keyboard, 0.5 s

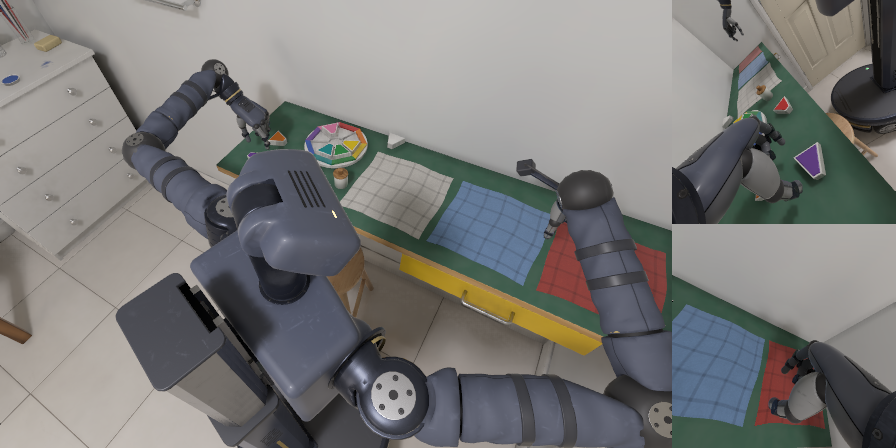R 434 646 466, 0 100 -1, 74 0 67, 25, tips 15 19 125, 15 75 126, 7 44 74, -10 40 66, -21 39 60. L -276 751 889, 3 100 -1, -86 3 52, 40, tips 16 -9 125, 15 -84 126, 6 -44 74, -10 -41 65, -22 -39 59. Base. Camera 1643, -4 80 60, 100 5 0

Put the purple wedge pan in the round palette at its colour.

L> a13 f16 s16
